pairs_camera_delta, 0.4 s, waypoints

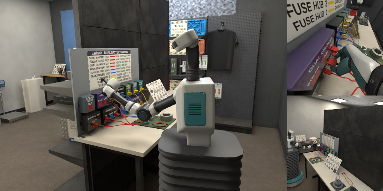R -263 48 1637, -44 80 41, 43 -22 87, 12, tips 16 28 124, 15 64 125, 6 46 62, -10 43 55, -22 42 50. Base. Camera 1453, -2 -98 -21

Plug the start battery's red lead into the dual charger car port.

position x=-4 y=-1 z=+2 rotation rx=+0.0 ry=+0.0 rz=+0.1 grip=-12 thumb thumb_x=+1 thumb_y=+13 thumb_z=-4 index index_x=+2 index_y=-13 index_z=-3 middle middle_x=+0 middle_y=+0 middle_z=+0 ring ring_x=+1 ring_y=-1 ring_z=+1 little little_x=+0 little_y=+0 little_z=+0 | base forward=+0 left=+0 turn_left=+0.0
